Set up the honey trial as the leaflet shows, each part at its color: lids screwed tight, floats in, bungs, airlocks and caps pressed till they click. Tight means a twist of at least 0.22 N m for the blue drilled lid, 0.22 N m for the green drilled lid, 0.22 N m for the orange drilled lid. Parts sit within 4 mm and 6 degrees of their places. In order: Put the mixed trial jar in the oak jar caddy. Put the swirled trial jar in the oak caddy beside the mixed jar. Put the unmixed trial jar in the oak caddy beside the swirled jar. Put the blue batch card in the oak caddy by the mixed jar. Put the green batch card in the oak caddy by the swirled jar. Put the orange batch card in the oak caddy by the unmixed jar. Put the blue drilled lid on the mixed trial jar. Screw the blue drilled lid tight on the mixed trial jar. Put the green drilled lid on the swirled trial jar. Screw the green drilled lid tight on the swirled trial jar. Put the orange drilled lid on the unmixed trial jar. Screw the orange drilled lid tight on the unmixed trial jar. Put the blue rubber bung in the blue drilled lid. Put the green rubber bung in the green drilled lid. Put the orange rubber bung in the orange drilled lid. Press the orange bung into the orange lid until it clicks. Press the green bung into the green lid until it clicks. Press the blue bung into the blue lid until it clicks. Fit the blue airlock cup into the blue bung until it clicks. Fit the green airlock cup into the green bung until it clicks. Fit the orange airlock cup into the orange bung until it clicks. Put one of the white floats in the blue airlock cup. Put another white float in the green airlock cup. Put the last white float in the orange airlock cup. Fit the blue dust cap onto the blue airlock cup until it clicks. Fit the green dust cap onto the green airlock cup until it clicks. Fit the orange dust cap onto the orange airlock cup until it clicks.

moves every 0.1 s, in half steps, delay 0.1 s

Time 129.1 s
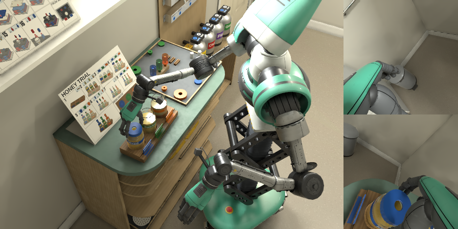C548 R455785486500600500436500423080t515499625i524595625m506594625r490540564l478541556e532756557 L516778390500600500579500561096t515512623i521394624m504394625r488393622l472396602e615760402

R500498500500434500500r500500502l501498503e479468489
R500498500500426500500r500500502
R502498499500424500500
R502498499500426500500e459420475
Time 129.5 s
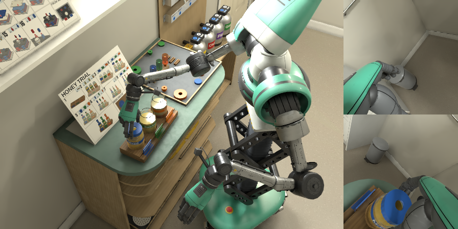C548 R455785486500600500484500401080t515499625i524595625m506594625r490540566l479539559e526747553 L516777390500600500579500561096t515512623i521394624m504394625r488393622l472396602e615760402

R500498500500438500500
R498498504500468500500e481450482
hold
hold
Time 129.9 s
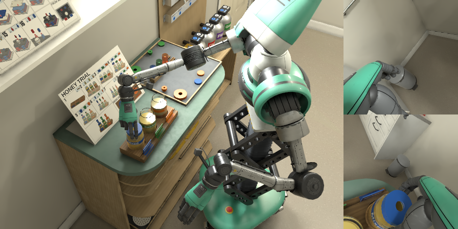C548 R455784486500600500512500401080t515499625i524595625m506594625r490540566l479539559e521736550 L516778390500600500579500561096t515512623i521394624m504394625r488393622l472396602e615760402

hold
Rt500504500i500495500m500496500
Rt500509500i500490500m500490500
Rt500511500i500488500m500488500
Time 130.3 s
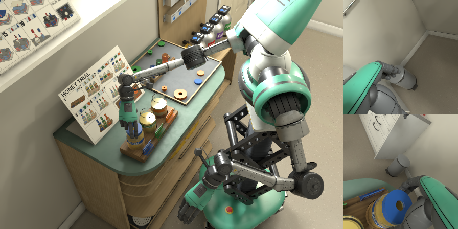C548 R455784486500600500512500401073t515503625i524591625m506591626r490540566l479539559e521736550 L516778390500600500579500561096t515512623i521394624m504394625r488393622l472396602e615760402

Rt500511500i500501500m500501500
Rt500502500i500499500m500499499
Rt501512500i499492500m500493499r500500498l500500499
Rt501520498i499483499m500484497r500500497l501500497
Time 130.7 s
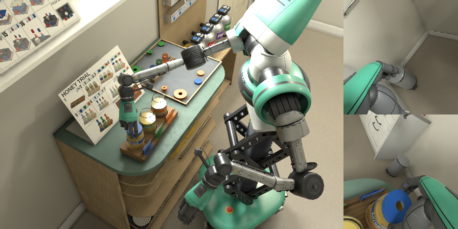C548 R455784486500600500512500401067t515508625i524590625m506589625r490540566l479539559e521736550 L516778390500600500579500561096t515512623i521394624m504394625r488393622l472396602e615760402

Rt502527497i499482500m500483498
R498500501500512500500r500500497l501501497
R498500501500540500500t502529496i498483499m500484498r500500497l501500497
R498500504500564500500l500500498
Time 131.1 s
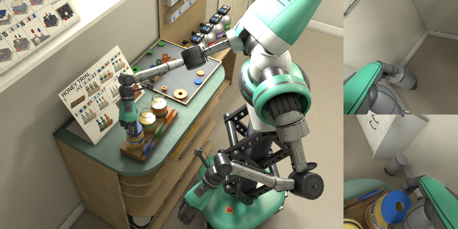C548 R455784486500600500499500400064t515508625i525587626m506587625r490540562l479539555e522740554 L516778390500600500579500561096t515512623i521394624m504394625r488393622l472396602e615760402

R501500504498574501500r500500497l500500498
R500500503498572501500
R500500500500562500500r500501497l500501498
R499500498500552500500e524536495
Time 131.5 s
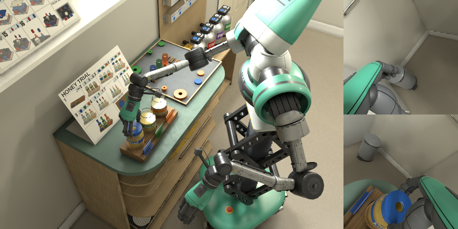C548 R455784486500600500449500414064t515508625i525587625m506587625r490540559l479540553e527750563 L516777390500600500579500561096t515512623i521394624m504394625r488393622l472396602e615760402

R502500499500542500500e541554456
R500500500500526500500r500501499l500501499e534540457
hold
R498500501
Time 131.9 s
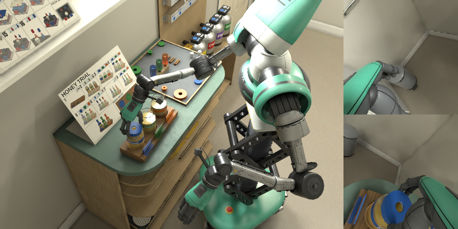C548 R455784486500600500433500426064t515507625i524587625m506586625r490541557l478541552e532757557 L516778390500600500579500561096t515512623i521394624m504394625r488393622l472396602e615760402

Rr499501499l500501499
Rt501520499i499490500m500490499
Rt500505500i500498500m500498500r501500500l500499500
Rt500499500i500501500m500501500r501499501l500499501
Rt500499500i500501500m500501500
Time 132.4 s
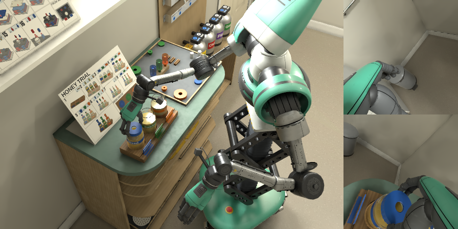C548 R455784486500600500433500426067t516506625i525588625m506588626r491541557l478541551e532757557 L516778390500600500579500561096t515512623i521394624m504394625r488393622l472396602e615760402

Rt500498500i500502500m500502500
Rt499498500i500502500m500502500
Rt499494500i499505500m500506500r499500502l501500502
Ri499505500r499500504l500500502
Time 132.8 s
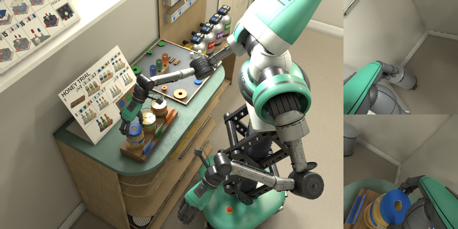C548 R455785486500600500433500426073t515503625i525592625m506591626r491541558l478541552e532757557 L516778390500600500579500561096t515512623i521394624m504394625r488393622l472396602e615760402

Ri499503500l501499505
Rl500499503
R500500500500486500500r500500502l500500503
R501500502500446500500r500500502l500500502
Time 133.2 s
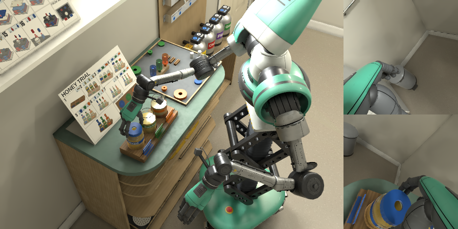C548 R455785486500600500436500423080t515499625i524595625m506594626r490541562l478540556e532756557 L516778390500600500579500561096t515512623i521394624m504394625r488393622l472396602e615760402

R500498500500412500500r500500502
R500498500500406500500r500500502
R500498497499412498500r500500502l500500501
R500496497499438498500r500500502e467426468
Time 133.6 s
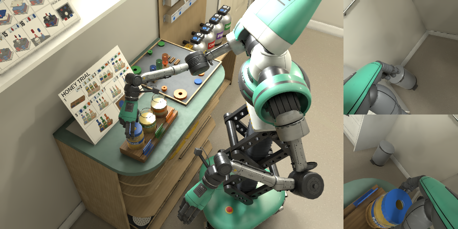C548 R455785486500600500496500400081t515499625i524595625m506594626r490541564l478540558e524743552 L516777390500600500579500561096t515512623i521394624m504394625r488393622l472396602e615760402

R502496499498474501500
Rl501499501
R500498503500500500500
hold
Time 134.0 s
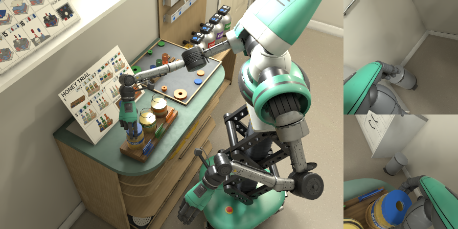C548 R455785486500600500508500400081t515499625i524595625m506594626r490541566l479539559e522739550 L516777390500600500579500561096t515512623i521394624m504394625r488393622l472396602e615761402

hold
hold
hold
Rt500502500i500497500m500497500
Rt500507500i500491500m500492500
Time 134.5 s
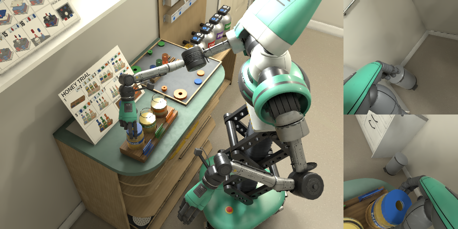C548 R455785486500600500508500400080t515499625i524595625m506594626r490541566l479539560e522739550 L516778390500600500579500561096t515512623i521394624m504394625r488393622l472396602e615761402

Rt500510500i500488500m500488500
Rt500510500i499500500m501497500
Rt500505500i500504500m501504500
Rt500508500i499494500m500495499r500500499l500500499
